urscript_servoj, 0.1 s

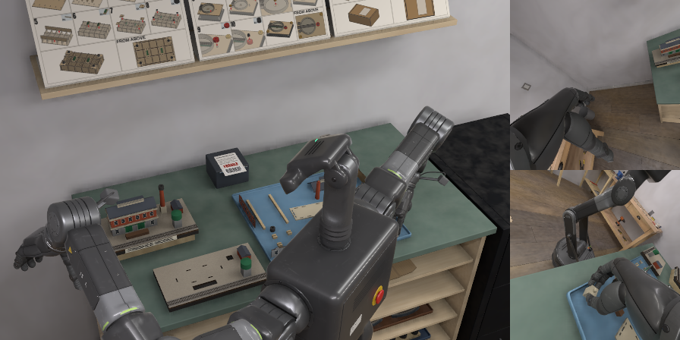R joints 10 103 -82 72 -16 71 15, 63 -617 36, 1 0 -100, -5 100 0, 14, tips 15 32 124, 24 62 126, 6 61 125, -10 40 64, -21 39 57. L joints 5 119 25 101 113 -76 22, 380 393 502, 0 0 -100, -100 0 0, 96, tips 15 12 123, 21 -106 124, 4 -106 125, -13 -107 122, -28 -104 102. Torso joints 393. Base. Camera -453 952 1454, 45 -66 -60, -82 -57 1
servoj([0.1809, 1.7945, -1.4379, 1.2523, -0.2728, 1.2314, 0.2630]) # right
rq_move(217) # right
set_thumb([0.015, 0.032, 0.124]) # right
set_index([0.024, 0.062, 0.126]) # right
set_middle([0.006, 0.061, 0.125]) # right
set_ring([-0.010, 0.040, 0.064]) # right
set_little([-0.021, 0.039, 0.057]) # right
servoj([0.0890, 2.0805, 0.4308, 1.7645, 1.9688, -1.3233, 0.3908]) # left
rq_move(0) # left
set_thumb([0.015, 0.012, 0.123]) # left
set_index([0.021, -0.106, 0.124]) # left
set_middle([0.004, -0.106, 0.125]) # left
set_ring([-0.013, -0.107, 0.122]) # left
set_little([-0.028, -0.104, 0.102]) # left
set_torso([0.393])
set_base([0.000, 0.000, 0.0000])

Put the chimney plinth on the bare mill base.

servoj([0.1811, 1.8135, -1.4361, 1.2671, -0.2718, 1.2357, 0.2648]) # right
rq_move(254) # right
set_thumb([0.016, 0.040, 0.122]) # right
set_index([0.023, 0.057, 0.124]) # right
set_middle([0.006, 0.056, 0.124]) # right
set_ring([-0.010, 0.040, 0.061]) # right
set_little([-0.020, 0.040, 0.055]) # right
